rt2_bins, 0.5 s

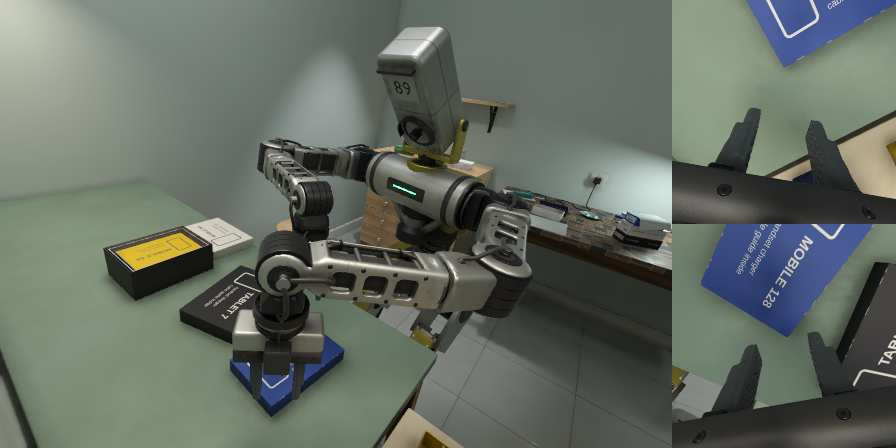R 424 40 115, 0 0 -100, 83 -56 0, 44. L 582 204 115, 0 0 -100, -83 56 0, 44. Base. Camera 752 478 526, -61 -68 -41, -78 62 11

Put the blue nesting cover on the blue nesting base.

0 128 129 128 128 128 130 153 128 128 128 128 128 128 154 128 128 124
